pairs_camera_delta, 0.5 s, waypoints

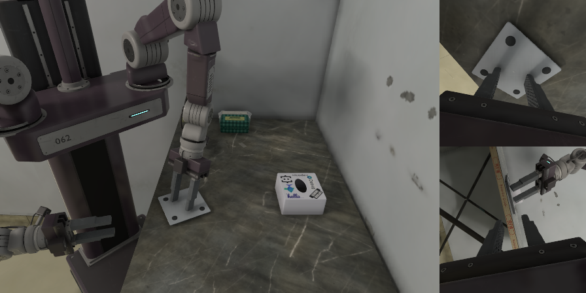R -298 214 778, 97 -12 19, 0 -84 -55, 36. L -108 156 832, -20 93 29, 80 33 -51, 48. Camera 611, 0 -84 -55

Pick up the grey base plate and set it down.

R: position x=+0 y=+0 z=+0 | L: position x=-78 y=+30 z=-44 rotation rx=-0.4 ry=+11.7 rz=+8.1 grip=+1
